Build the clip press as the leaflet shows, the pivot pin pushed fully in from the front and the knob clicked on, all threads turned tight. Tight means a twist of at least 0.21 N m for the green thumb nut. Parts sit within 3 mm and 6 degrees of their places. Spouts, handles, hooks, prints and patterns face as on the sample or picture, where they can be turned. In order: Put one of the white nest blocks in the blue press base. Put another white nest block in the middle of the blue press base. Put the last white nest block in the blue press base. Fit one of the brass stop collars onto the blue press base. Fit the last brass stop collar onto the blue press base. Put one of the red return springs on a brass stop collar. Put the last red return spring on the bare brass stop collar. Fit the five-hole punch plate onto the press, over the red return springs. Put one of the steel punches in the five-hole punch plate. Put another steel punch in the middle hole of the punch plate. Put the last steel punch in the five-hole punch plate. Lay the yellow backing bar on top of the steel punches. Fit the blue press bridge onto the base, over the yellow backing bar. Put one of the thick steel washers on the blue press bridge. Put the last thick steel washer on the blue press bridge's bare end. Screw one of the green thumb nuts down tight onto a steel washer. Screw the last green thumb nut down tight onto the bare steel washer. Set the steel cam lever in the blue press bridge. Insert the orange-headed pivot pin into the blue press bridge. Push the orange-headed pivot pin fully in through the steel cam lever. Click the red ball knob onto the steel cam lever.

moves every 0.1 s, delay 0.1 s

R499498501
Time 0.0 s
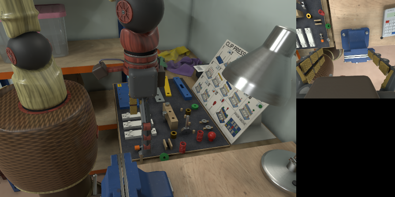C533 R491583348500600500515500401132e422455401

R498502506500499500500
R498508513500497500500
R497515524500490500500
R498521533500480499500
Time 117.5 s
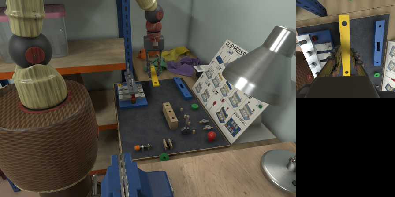C533 R500614492501600501600499510027e442469450

R460465479500496501500
R460464479500495501500
R461466480500495501500
R465471482
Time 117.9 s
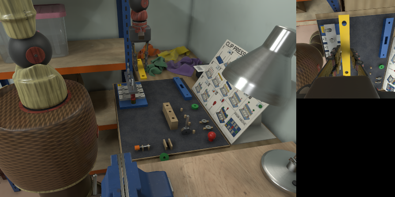C533 R482599483501600501599499517027e421457436

R470480485499498501500
R481492490
R490502495
R497504498
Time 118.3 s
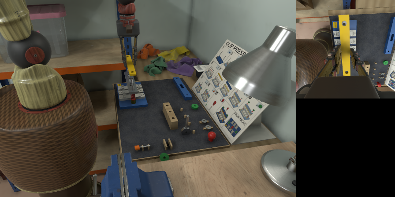C533 R474595479500600500598500519027e413454430

R499501499
hold
hold
hold
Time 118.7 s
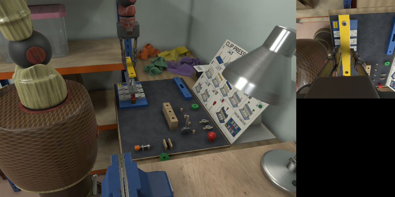C533 R474596479500600500598500519027e414455431

hold
R500504499501500500500
R500511499
R499518499
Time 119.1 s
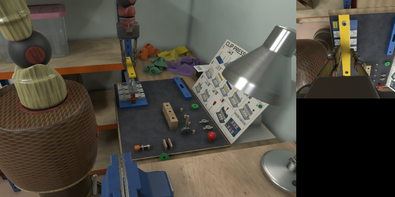C533 R474598479500600500598500519027e415455432

R499521499
R499519499
R499514499
R499506499
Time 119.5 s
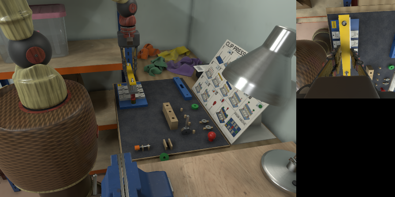C533 R474607479500600500598500519027e420458436

hold
R499497499
hold
R499498499
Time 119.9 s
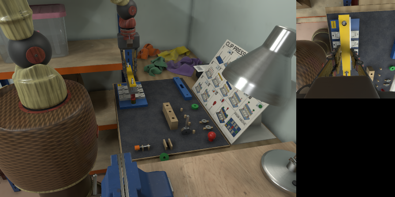C533 R474608479500600501598500519027e420458436

R500500499
R500501499
R499502499
R499501499
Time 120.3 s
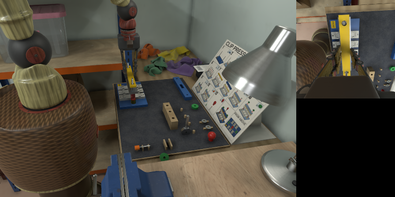C533 R474609479500600500598500518027e421458437

R499502499
R499502499
hold
hold
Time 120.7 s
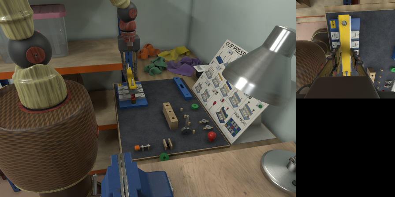C533 R474611479500600500598500519027e422459437

hold
R499501499501500500511
R499503499
R499503499
hold
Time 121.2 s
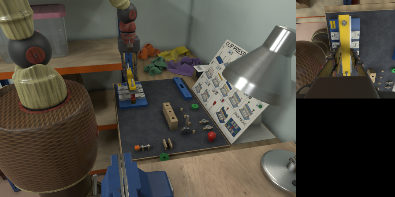C533 R474611479500600501598500519027e423459438

hold
hold
hold
hold
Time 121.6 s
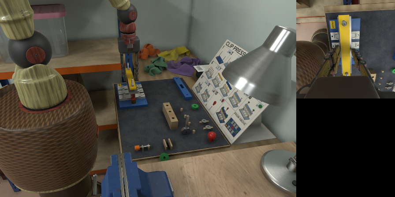C533 R474612479500600501598500519039e423460438

R501488499500500500510
R504479500
R515479502
R527489505
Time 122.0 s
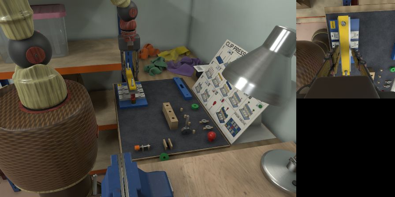C533 R474608479500600501598500519039e421458436

R542501509
R550512511
R552518510499500499500
R551518510
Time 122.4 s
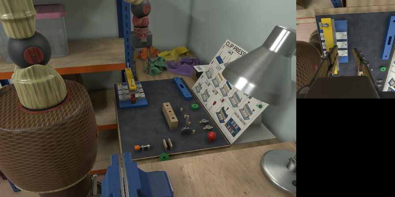C533 R493609483499600501598501519049e436464444

R550517510
R550517510
R551518510
R551518511
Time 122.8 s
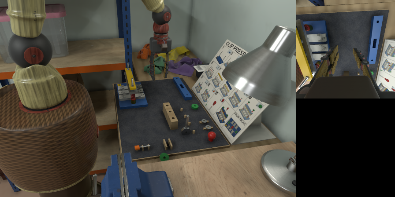C533 R511616487499600500598501519049e448471449

R550518511
R547516510
R537512507
R526508505
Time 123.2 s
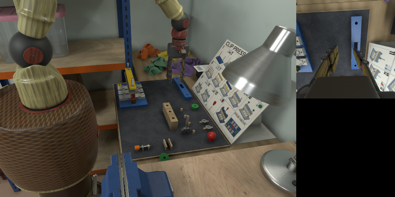C533 R532624492499600500598501519049e464483454

R512502503
R503499501
R499498499500499499500
hold
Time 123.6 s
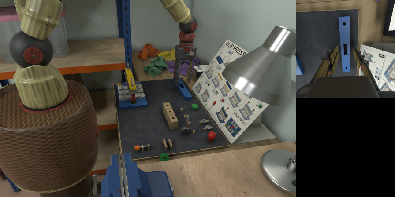C533 R539627494500600500598500519049e468487456

R499499499500500500500
R499500499
R499508499
R500517499
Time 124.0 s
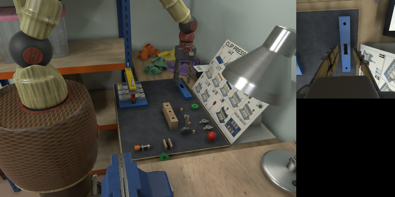C533 R539627494500600500598500519048e468488456

R499520499
R500516500
R499508499
hold
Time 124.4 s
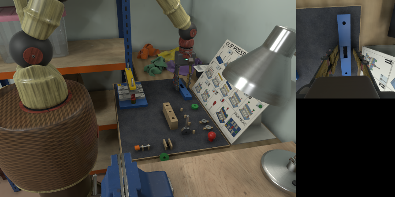C533 R539635494500600500598500519049e472493458

hold
R499497499500500500475
hold
hold
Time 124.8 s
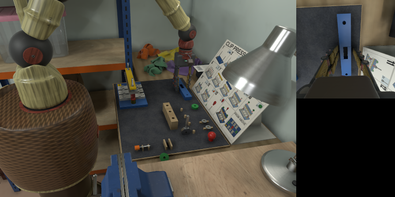C533 R539635494500600500598500519049e471492457

R499499499
hold
hold
hold
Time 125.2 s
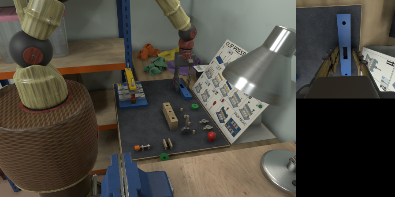C533 R539635494500600500598500519041e472492458

hold
hold
hold
hold
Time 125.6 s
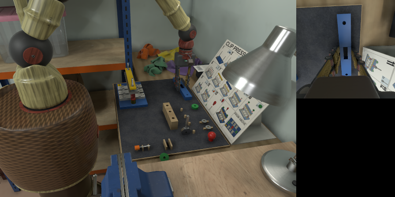C533 R539635494500600500598500519034e472493458

hold
R497489499
R492479497
R480469495
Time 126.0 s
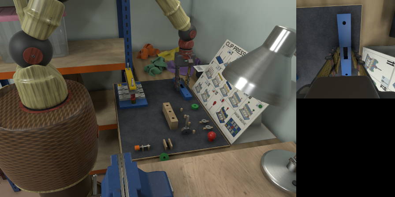C533 R538634494500600500598500519034e470490457

R466466491
R457466490
R454468489
R453470489
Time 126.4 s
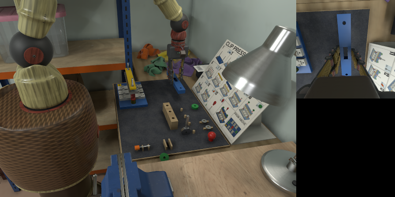C533 R527623491501600500598499519034e460480453

R453471488
R453470488
R453470488
R452470488
